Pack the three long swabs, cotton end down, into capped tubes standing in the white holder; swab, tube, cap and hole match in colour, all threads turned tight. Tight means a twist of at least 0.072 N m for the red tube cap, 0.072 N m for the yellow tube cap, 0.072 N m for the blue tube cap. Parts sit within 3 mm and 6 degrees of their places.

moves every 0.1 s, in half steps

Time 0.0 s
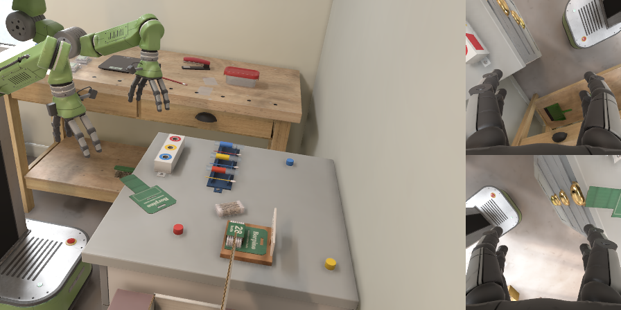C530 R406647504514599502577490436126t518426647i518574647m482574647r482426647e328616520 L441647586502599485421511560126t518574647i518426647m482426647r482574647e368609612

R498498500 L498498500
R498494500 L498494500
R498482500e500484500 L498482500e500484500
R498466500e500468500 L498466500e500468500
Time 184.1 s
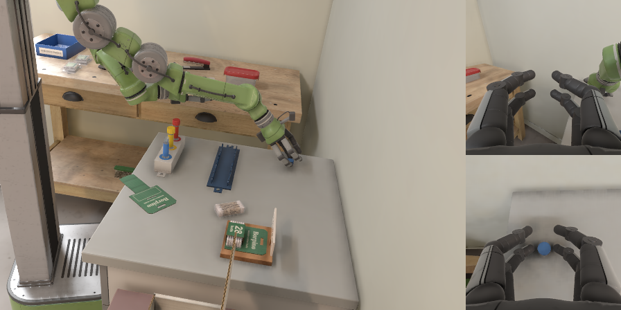C530 R567661540570571491488500401033t518475647i518525647m482525647r482476647e450594538 L494626581593500537537500407026t518520646i518479647m482479646r482521647e388595610

hold
hold
hold
Rt500506500i500494500m500495500r500505500
hold
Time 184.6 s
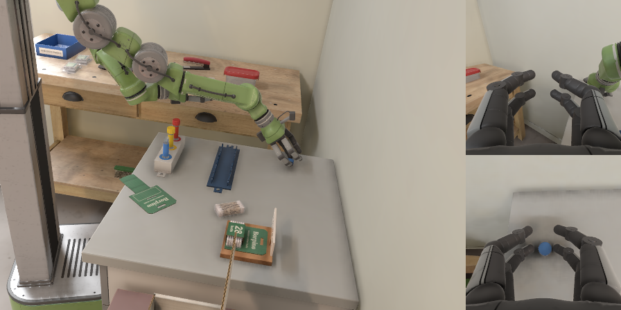C530 R568661541570571491488500401033t518476647i518525647m482525647r482476647e450594538 L494626581593500537537500407026t518520646i518479647m482479646r482521647e388595610

Rt500506500i500494500m500495500r500505500
Rt501504500i500495500m500495500r500505500
Rt501502499i500498499m500499499r500502499
Rt500506498i500493498m500493498r500508498
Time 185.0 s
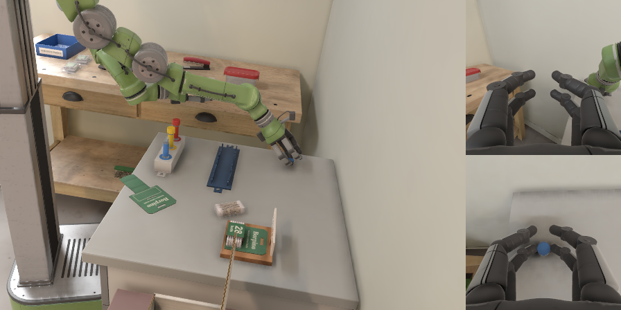C530 R568661541570571491488500401018t519483647i518517647m482519647r482481647e450594538 L494626581593500537537500407026t518520646i518479647m482479646r482521647e388595610

Rt500510496i500487495m500486495r500514495
Rt500513495i500481492m500480492r500520492
Rr500519492
Rt500492503i500510504m500498501r500501501
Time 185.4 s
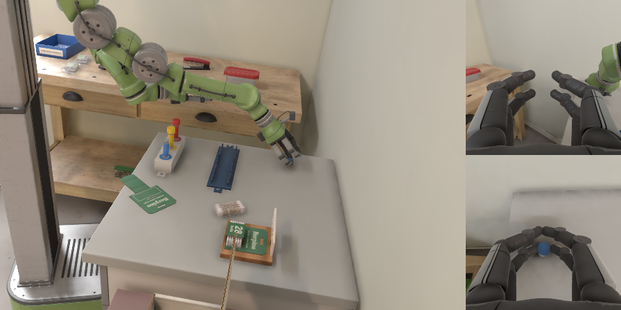C530 R568661541570571491488500401000t519493643i518505642m482518646r482483646e450594538 L494626581593500537537500407026t518520646i518479647m482479646r482521647e388595610

Rr500501501
Ri500510504m500497501
R496500502m500496499
R496502502t500504500i500496500m500498499r500502499
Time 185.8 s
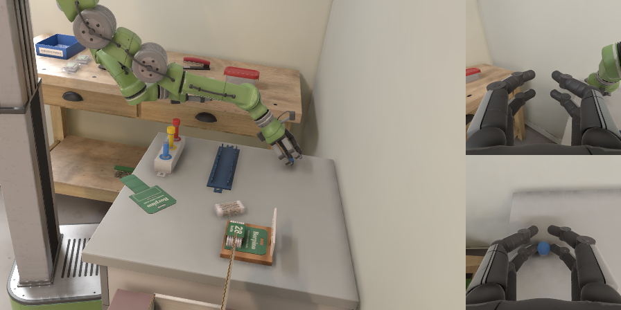C530 R568661541570571491488500401015t519485646i518515646m482518648r482482648e450594538 L494626581593500537537500407026t518520646i518479647m482479646r482521647e388595610

Ri500496500
Rt500504500i500496500
R498500500t500504500i500496500
Rt500504500i500496500
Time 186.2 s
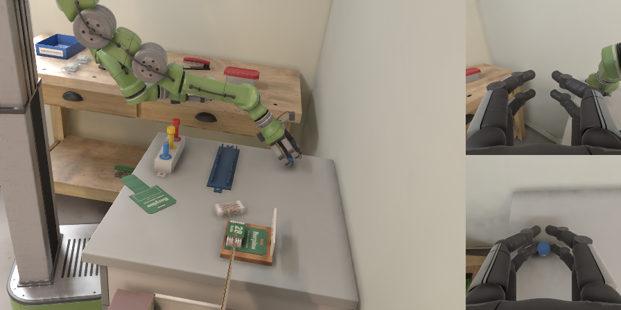C530 R567661541570571491488500401005t519490646i518511646m482518647r482482647e450594538 L494626581593500537537500407026t518520646i518479647m482479646r482521647e388595610

Rt500504500i500496500
R498500502t500504500i500496500
Rt500499500i500499500m500497499r500503499
Rt500502498i500495497m500492497r500508497
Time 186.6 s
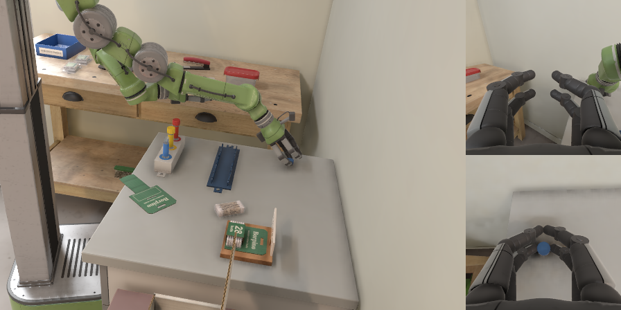C530 R567662541570571491488500401000t519493647i518508647m482518647r482482647e450594538 L494626581593500537537500407026t518520646i518479647m482479646r482521647e388595610

Rt500506497i500490495m500487496r500513496
Rt500508496i500489494m500485494r500515494
Rt500501499i500498499m500494498r500506498
hold
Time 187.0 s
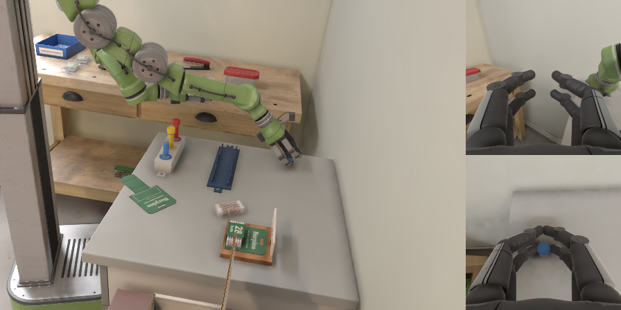C530 R567662541570571491488500401000t519493645i518506645m482518646r482483646e450594538 L494626581593500537537500407026t518520646i518479647m482479646r482521647e388595610

hold
hold
hold
Rt500502500
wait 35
R498494500
R496486500
R498472502
R498456502
